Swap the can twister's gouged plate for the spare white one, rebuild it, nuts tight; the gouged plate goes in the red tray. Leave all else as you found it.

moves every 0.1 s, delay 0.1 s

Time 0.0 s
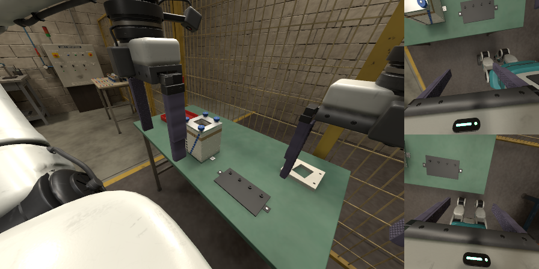C532 R552558281500600500566500425128e590510219 L478547308500600500566500425128e406501306 E549532

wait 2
L500500502500499499500
L499499504499498498500
L498499506498497496500
L498500508497496494500e490514502
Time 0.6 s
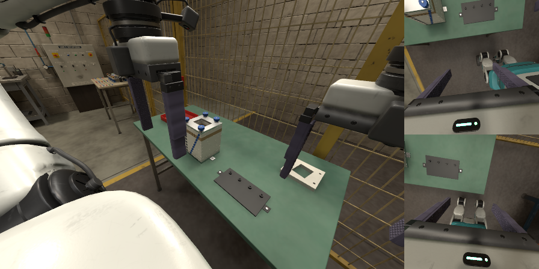C532 R552558281500600500566500425128e589510219 L478547309502600499567498426128e405502307 E549532

L498500510496496493500e489517503
L499500511496495492500e489521506
L499502513495494492500e490524508
L499503515494495491500e491528510
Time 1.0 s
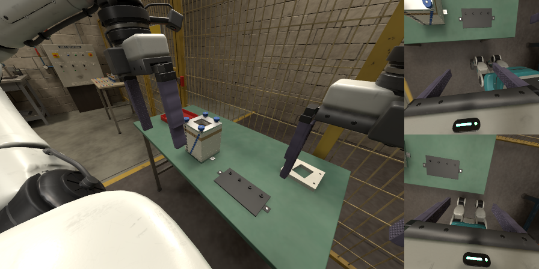C532 R552558281500600500566500425128e590510219 L477547314514599493571485431128e400510309 E549532

L501505516493495490500e493532513
L503507516492496491500
L506509515491497492500
L510510514491498492500e505535520
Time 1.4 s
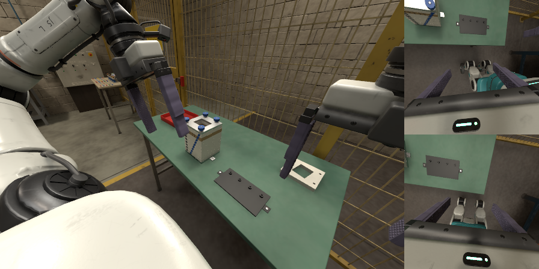C532 R552558281500600500566500425128e590510219 L478550321529594483572467439128e397524314 E549532

L515511513492500493500e511536524
L519512512492501494500e516532525
L523512510493503496500e522528526
L527511507494504498500e529523528
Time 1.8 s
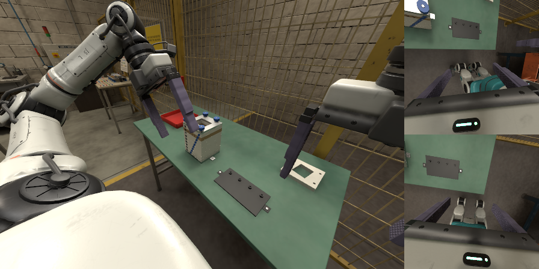C532 R552558281500600500566500425128e590510219 L486554326538587470568451445128e402538324 E549532

Re500499499 L530511504496505500500e533517527
L532509502498506501500e537510525
Re500500500 L535506500500508503500e541502525
Re500501500 L535506498502507505500e541495521
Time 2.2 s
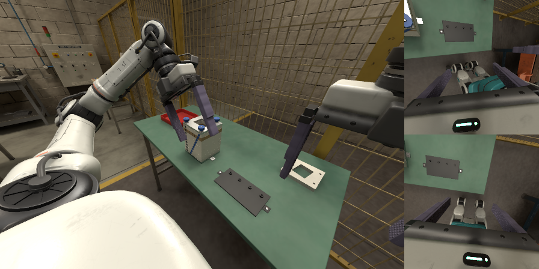C532 R552558281500600500566500425128e590510219 L499559328535586462563449442128e416547335 E549532

L532504497504506506500e539489516
L530503497506506507500e538483513
L527501498508505507500e535479509
L524499499510504507500e533478506
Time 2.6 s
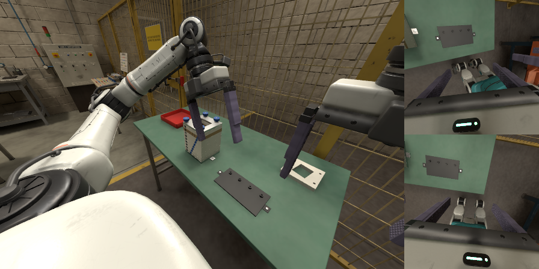C532 R552558281500600500566500425128e589510219 L513560326522591465561460432128e434542343 E549532

L521498500511502507500e529474502
L518497501511501507500e526473499
L515496503511501507500e523474497
L512496505511501506500e520476496
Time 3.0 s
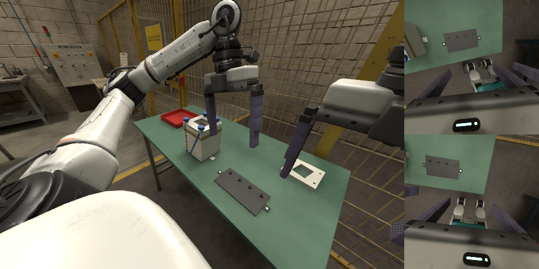C532 R552558281500600500566500425128e589510219 L521559327510597480563478425128e447531345 E549532

L509495505510500505500e515479495
L507495505509499504500e512481494
L505495504508499503500e509483494
L504496503506499502500e506487495
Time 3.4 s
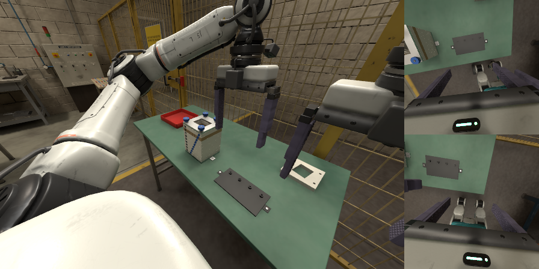C532 R552558281500600500566500425128e589510219 L525557329502600494564495423128e455521342 E549532

L502497502504499501500
L501499502502500501500
hold
L500500500500500500500
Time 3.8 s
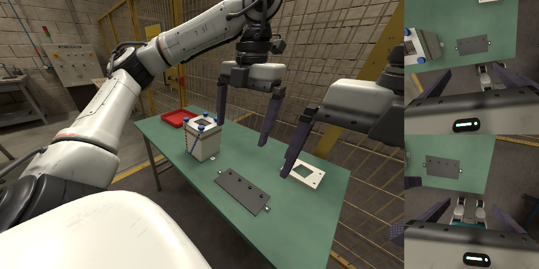C532 R552558281500600500566500425128e589510219 L526556330500600500564500424128e457517341 E549532

hold
hold
B500500501
B500500505
B500500512
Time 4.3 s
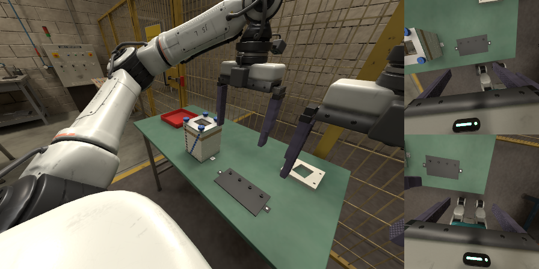C532 R552558281500600500566500425128e589510219 L526556330500600500565500424128e457517341 E549532

B500500521
B500500528
B500500535
B500500541
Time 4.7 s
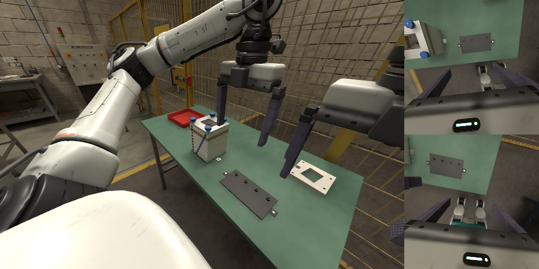C532 R552558281500600500566500425128e589510219 L526556330500600500565500424128e457517341 E549532

R499500501 L499500500 B500500548
B500500554
B500500559
B500500564
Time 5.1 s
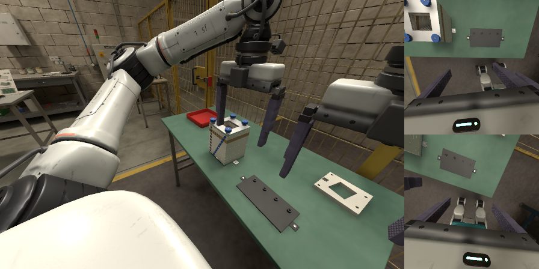C532 R552558282500600500566500425128e589510219 L526556330500600500565500424128e457517341 E549532

B500500569
B500500573
L499500501 B500500576
B500500579
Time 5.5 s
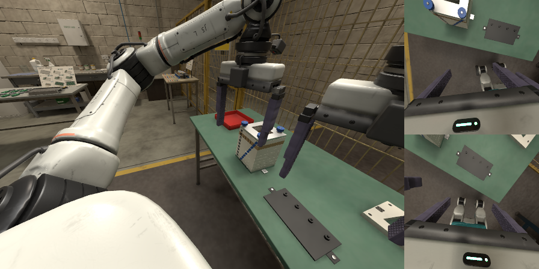C532 R552558282500600500566500425128e589510219 L526556330500600500565500424128e457517341 E549532

B500500581
B500500583
B500500583
B500500583
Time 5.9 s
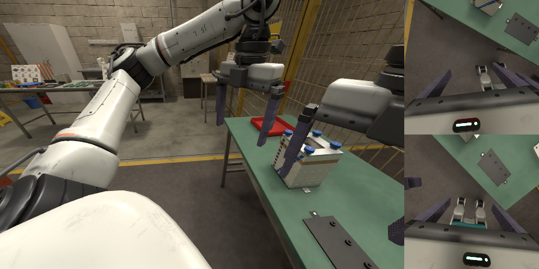C532 R552558282500600500566500425128e589510219 L525556330500600500565500424128e457517341 E549532

B500500582
B500500581
B500500579
B500500577
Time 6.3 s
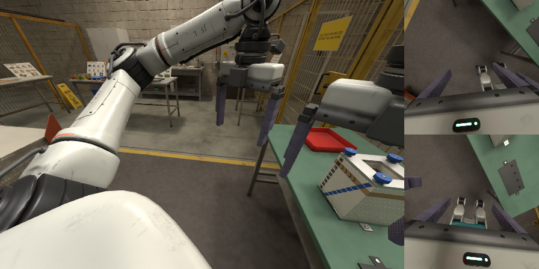C532 R552558282500600500566500425128e589510219 L525556330500600500565500424128e457517341 E549532

B500500574
B500500569
L500500499 B500500565
B500500560
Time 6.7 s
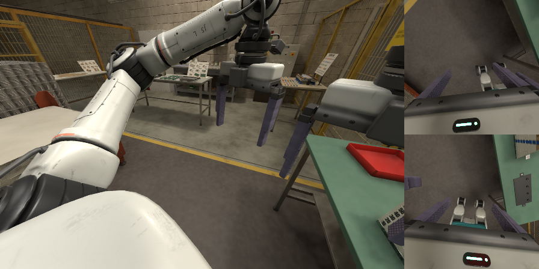C532 R552558282500600500566500425128e589510219 L525556330500600500565500424128e457517341 E549532

B500500554
L501500500 B500500548
B500500542
B500500535
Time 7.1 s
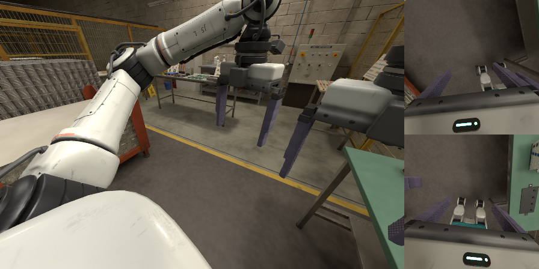C532 R552558282500600500566500425128e589510219 L526556330500600500565500424128e457517341 E549532

B500500528
B500500521
R501500499 B500500514
L501500499
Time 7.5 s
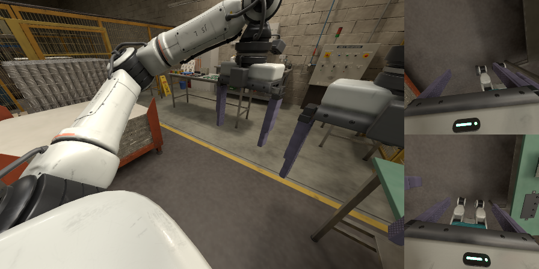C532 R552558282500600500566500425128e589510219 L526556330500600500565500424128e457517341 E549532

B504500501
B512500500
B522500500
B532500500
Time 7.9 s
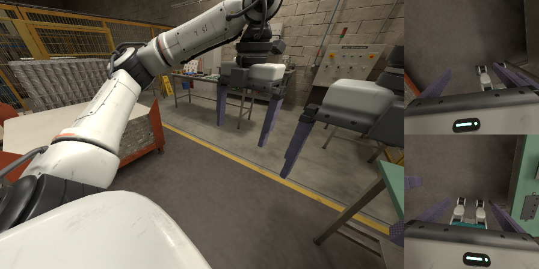C532 R552558281500600500566500425128e590510219 L526556330500600500565500424128e458517341 E549532

B542500499
B550500499
B556500499
B561500500
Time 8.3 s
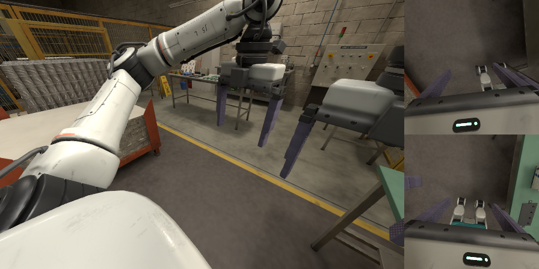C532 R552558281500600500566500425128e590510219 L526556330500600500565500424128e458517341 E549532

B564500500
B567500499
B568500499
B567500499
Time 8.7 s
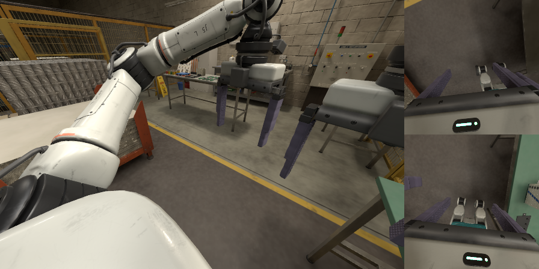C532 R552558281500600500566500425128e590510219 L526556330500600500565500424128e457517341 E549532

B564500499
B561500499
B556500499
B549500500
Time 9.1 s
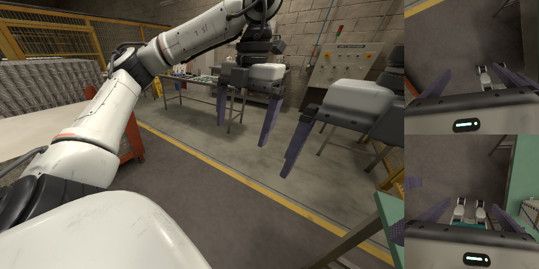C532 R552558281500600500566500425128e589510219 L526556330500600500565500424128e457517341 E549532

B541500500
B532500500
B523500499
B513500499
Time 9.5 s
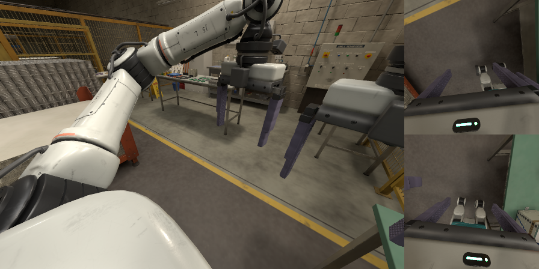C532 R552558281500600500566500425128e589510219 L526556329500600500565500424128e457517341 E549532

hold
B501500495
B501500486
B502500477
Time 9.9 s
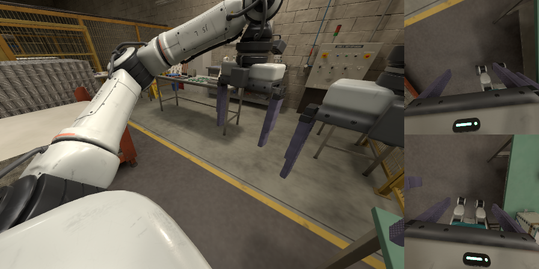C532 R552558281500600500566500425128e590510219 L526556330500600500565500424128e458517341 E549532

B504500470
L501500500 B505500462
R501500499 B505500455
B505499448
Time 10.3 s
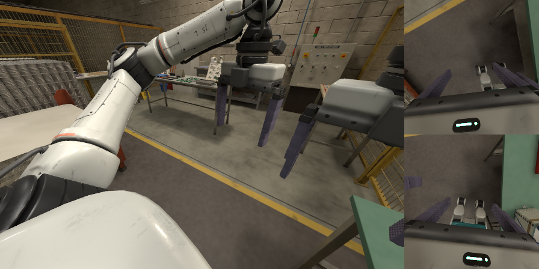C532 R552558281500600500566500425128e590510219 L526556330500600500565500424128e458517341 E549532

B506499442
L501500499 B507500437
B507500432
B508500427
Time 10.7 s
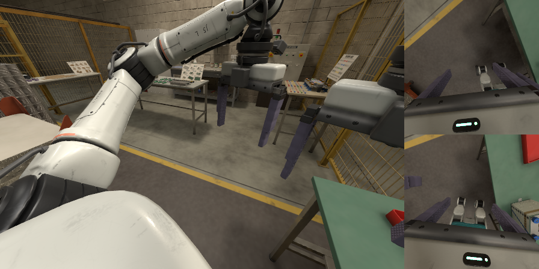C532 R552558281500600500566500425128e590510219 L526556330500600500565500424128e458517341 E549532

B508499424
B508499421
B508499419
B509500418
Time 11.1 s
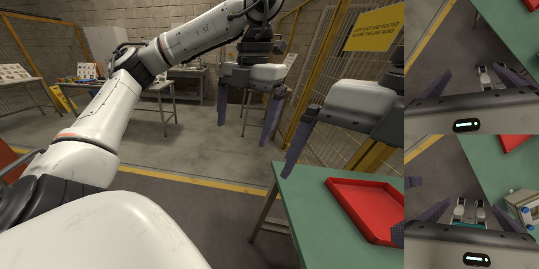C532 R552558281500600500566500425128e590510219 L526556329500600500565500424128e458517341 E549532

B509500418
B508499418
B508499419
L500499499 B508499422
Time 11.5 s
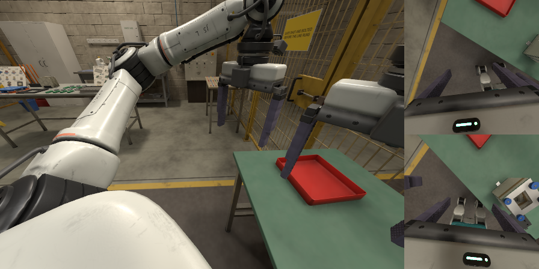C532 R552558281500600500566500425128e590510218 L526556329500600500565500424128e458517340 E549532

B508500425
B507500429
B507500433
B507499438
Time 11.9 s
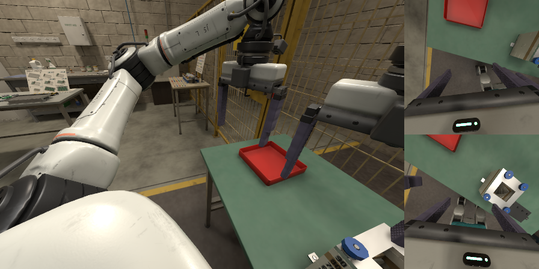C532 R552558281500600500566500425128e590510219 L526556329500600500565500424128e458517341 E549532

B506499444
B505500450
L499500500 B504500457
B504500465
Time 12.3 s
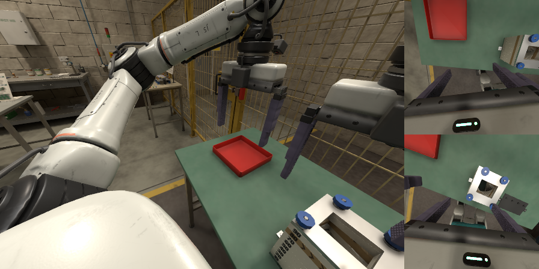C532 R552558281500600500566500425128e590510219 L526556329500600500565500424128e458517341 E549532

B503500473
R500500501 L499500500 B502500480
B501500488
R499500500
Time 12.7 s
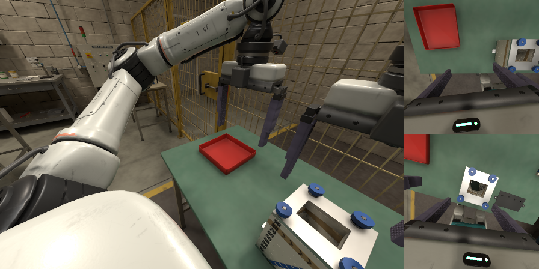C532 R552558281500600500566500425128e589510219 L526556329500600500565500424128e457517341 E549532

hold
hold
hold
hold
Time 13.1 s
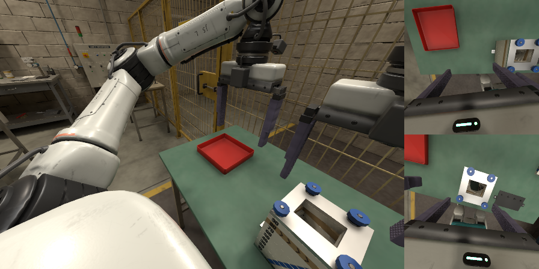C532 R552558281500600500566500425128e590510219 L526556329500600500565500424128e457517341 E549532

E488502
E463507
E429513
E398518
E377522
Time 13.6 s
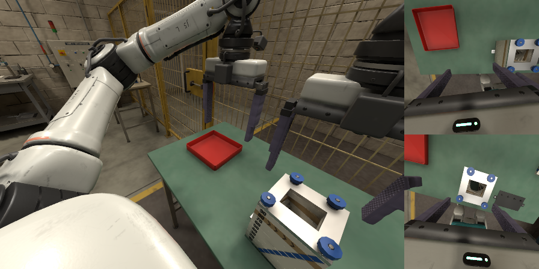C533 R547558286500600500572500430128e590509227 L517556331500600500571500429128e448517337 E544533

E373523
E386521
E414515
hold
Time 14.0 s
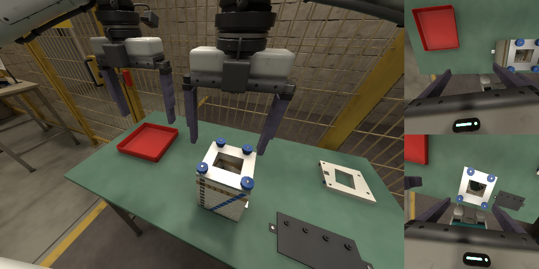C539 R508555302500600500598500480128e576507276 L458553325500600500598500479128e397515292 E511539

hold
hold
hold
hold
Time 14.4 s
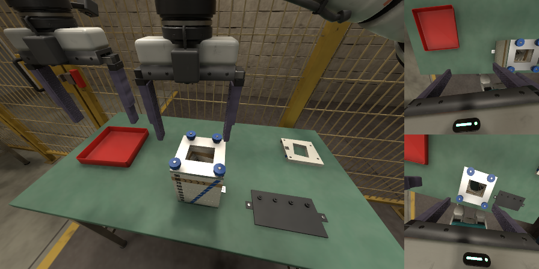C540 R495555303500600500600500497128e566506288 L442553316500600500600500496128e387514274 E501541

hold
hold
L493503495e493499492
R500500500500504500460 L485507489e486498482
R497500498500521500460 L474512481e477501471
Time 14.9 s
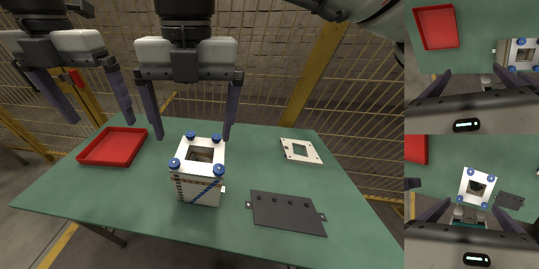C541 R495555303500600500600500497128e566506288 L440554315500600500600500496128e386514272 E501541

R494499497500540500460 L467515476e473509468
R493499496500551500500 L472513479
R493499496500553500460 L481509485
R495500497500554500460 L491504493
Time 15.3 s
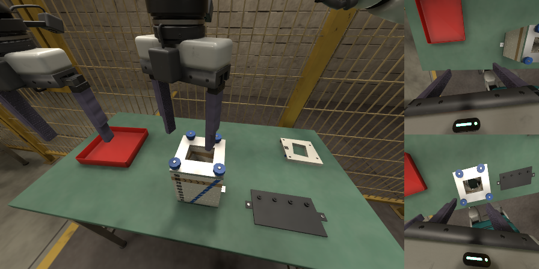C540 R493554302500600500580500440088e565502286 L428559306501600500600499496128e376517260 E501541

R494500497500554500460e495484489 L497501498
R493499496500554501460e495482487
R493498496500554501460e494483487
R494499496500554500471
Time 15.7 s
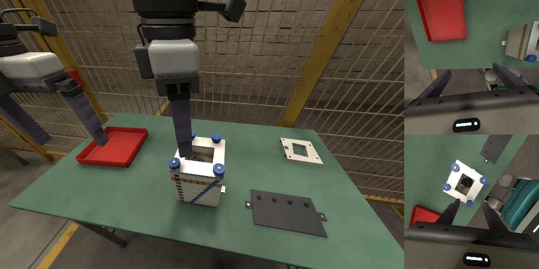C540 R490554300500600500511500401060e562496282 L426560305500600500600500496128e374519258 E501541

R494500496500553500500
R494500497500553500500
R494500497500553500500e492485485
R495501497500553500500e491484483
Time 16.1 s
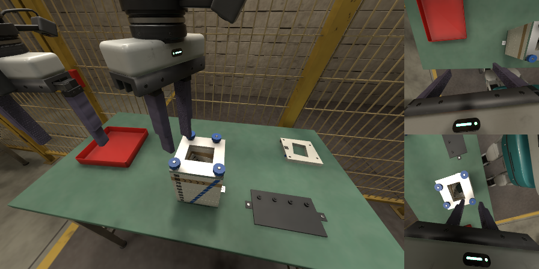C540 R487554299500600500436500424042e559490276 L426560305500600500600500496128e374519258 E501541

R496502497500553500500
R496503498500554500500
R497504498501554500500
R498504499501553500500
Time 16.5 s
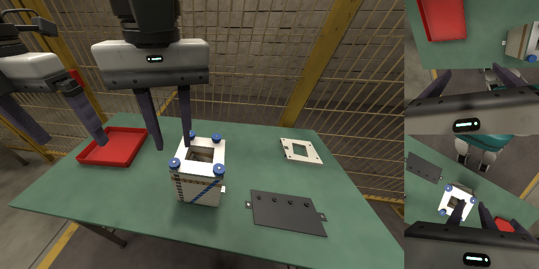C540 R485555298500600500400500494042e555483269 L426560305500600500600500496128e374519258 E501541

R499505499500551500500e488488481
R499507500500545500500
R499509500500536500500
R500511500500521500500
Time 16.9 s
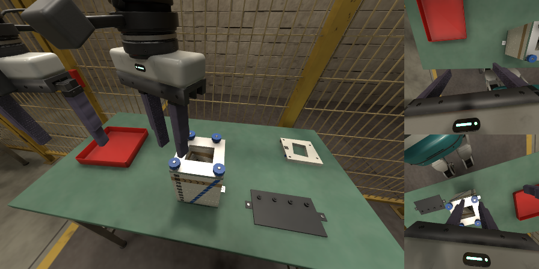C540 R485558297500600500421500561042e550479262 L426560305500600500600500496128e374519258 E501541

R500511500
R500507499
hold
R500500500
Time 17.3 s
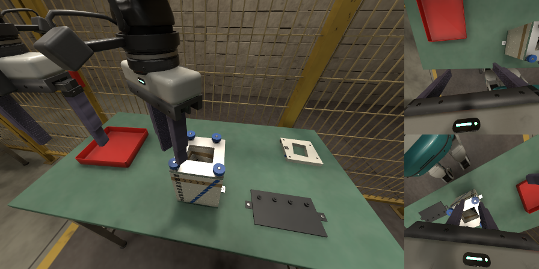C540 R485562297500600500429500570042e548478261 L426560305500600500600500496128e374519258 E501541

hold
hold
R498506503500518500500e499503504
R496512505500536500500e496505507
R495516506500542500500e492505505
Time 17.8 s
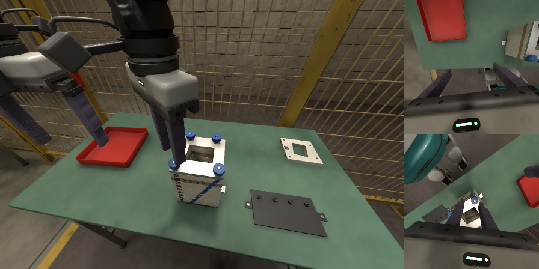C540 R484563298500600500443500582042e548479262 L426560305500600500600500496128e374519258 E501541

R495518506500540500500
R497520504500525500500
R499520501
R500518500
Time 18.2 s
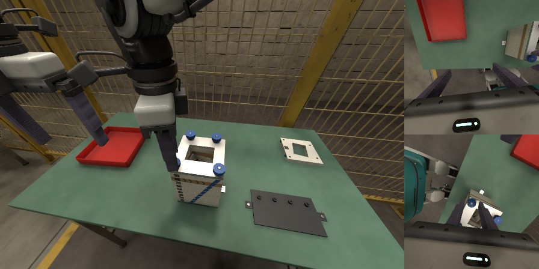C540 R482571300500600500485500599042e544480263 L426560305500600500600500496128e374519258 E501541

R500512500500500500473
R500506500
hold
hold
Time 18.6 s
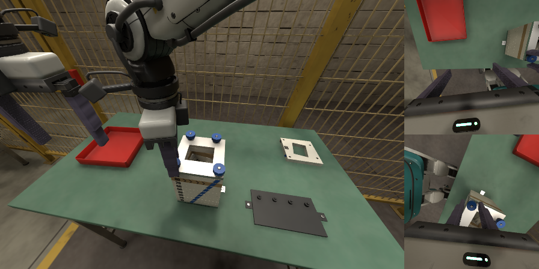C540 R482576300500600500486500599042e543482264 L426560305500600500600500496128e374519258 E501541

hold
hold
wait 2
R500500499500477500500
R500499499500454500500
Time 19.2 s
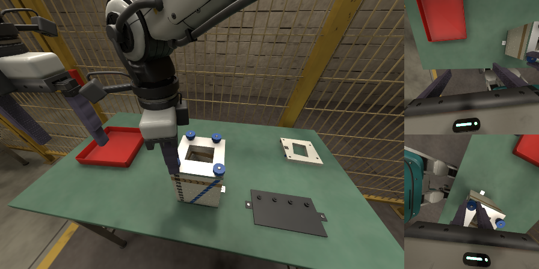C540 R482576300500600500486500599027e543482264 L426560305500600500600500496128e374519258 E501541

R500499500500445501500
R500499500500444501500
R500499500500445500500
R500499500500445500500
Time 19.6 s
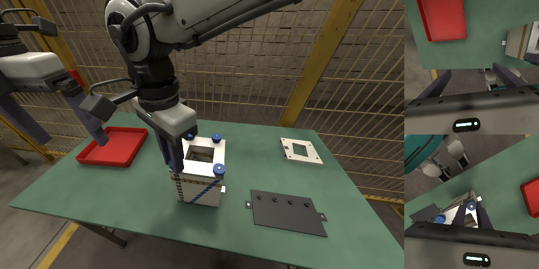C540 R483576300500600500421500562027e549486272 L426560305500600500600500496128e374519258 E501541

R499499500499445500500e509514516
R499499501499445500500
R499499501499445500500
R499499501500445500500
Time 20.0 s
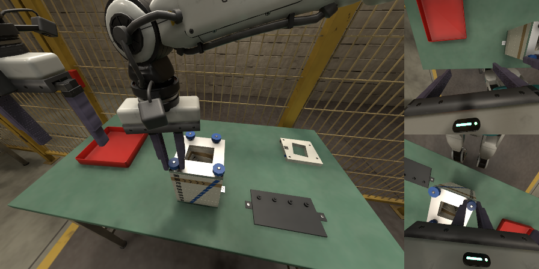C540 R483576300500600500401500483027e553493279 L426560305500600500600500496128e374519258 E501541

R499499501500444500500
R498499501500444500500e503515510
R498499501500445500500
R498499500500445500500
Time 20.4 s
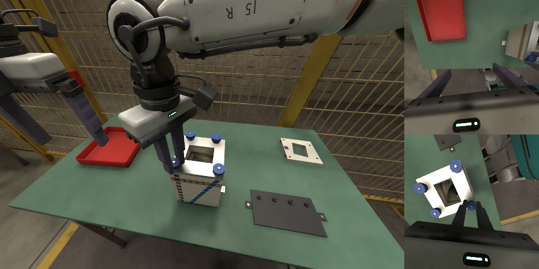C540 R483576300500600500447500415027e556500285 L426560305500600500600500496128e374519258 E501541

R498499500500445500500
R498499500500445500500e500513508
R498499500500444500500
R498499500500444500500
